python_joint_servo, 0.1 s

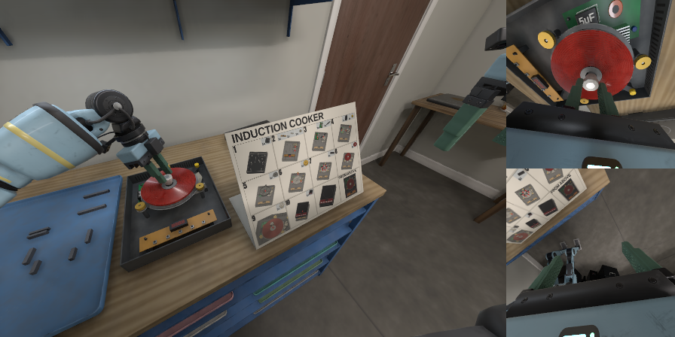R joints 25 128 17 103 130 -92 21, 402 -420 1155, 0 0 -100, 0 -100 0, 110. L joints 112 34 -71 73 -85 96 -62, 605 204 962, -6 -26 -96, 98 -20 -1, 28. Torso joints 392. Base. Camera 203 -11 1304, 75 -10 -65, -13 -99 0
right.servo_j([0.429, 2.234, 0.305, 1.801, 2.265, -1.605, 0.368])
right.gripper.move(0.110)
left.servo_j([1.950, 0.592, -1.248, 1.266, -1.492, 1.676, -1.086])
left.gripper.move(0.028)
torso.move(0.392)
base.move(0.000, 0.000, 0.000)

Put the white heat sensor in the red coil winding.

left.servo_j([1.939, 0.597, -1.250, 1.275, -1.496, 1.667, -1.085])
left.gripper.move(0.000)
